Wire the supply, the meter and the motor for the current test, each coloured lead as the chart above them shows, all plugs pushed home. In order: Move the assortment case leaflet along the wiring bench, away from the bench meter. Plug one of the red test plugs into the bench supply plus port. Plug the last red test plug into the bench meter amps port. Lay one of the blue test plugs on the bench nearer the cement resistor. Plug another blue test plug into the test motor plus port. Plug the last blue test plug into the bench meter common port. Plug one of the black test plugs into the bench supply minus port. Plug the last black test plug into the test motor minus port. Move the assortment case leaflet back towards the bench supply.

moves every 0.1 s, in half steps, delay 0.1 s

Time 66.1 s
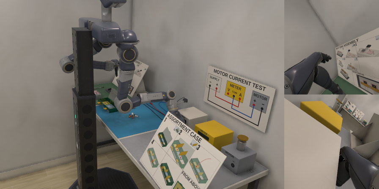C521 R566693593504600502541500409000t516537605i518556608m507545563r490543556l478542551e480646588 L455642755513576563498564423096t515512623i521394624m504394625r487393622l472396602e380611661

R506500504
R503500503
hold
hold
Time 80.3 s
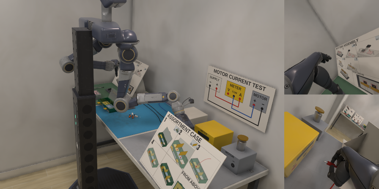C521 R572680546506600502542499409000t516536605i519555608m507545563r490543555l478542551e486646592 L455642755513576563497564423096t515512623i521394624m504394625r487393622l472396602e380611661

R519560448499516503500
R511550474498510501500
R504526490
R500506500
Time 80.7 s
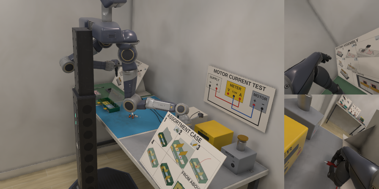C521 R576692536504600502532501405000t516536605i519555608m507545563r490543555l478542551e493645592 L455642755513576563497564423096t515512623i521394624m504394625r487393622l472396602e380611661

hold
hold
R500498500
R500500500500502500500
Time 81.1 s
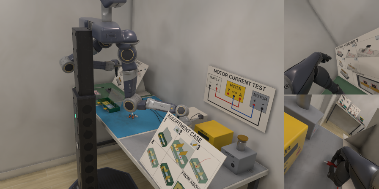C521 R576692536504600502532500405000t516536605i519555608m507545563r490543555l478542551e493645592 L455642755513576563498564423096t515512623i521394624m504394625r487393622l472396602e380611661

hold
R498498501500500500500
R501498502
R520500511500496500500
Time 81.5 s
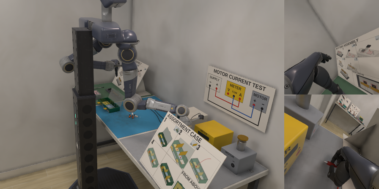C521 R576692536504600502532500405000t516536605i519555608m507545563r490543555l478542551e493645592 L455642755513576563498564423096t515512623i521394624m504394625r487393622l472396602e380611661

R542500522500494500500
R553500528500494500500
R551500528500494500500
R541498524
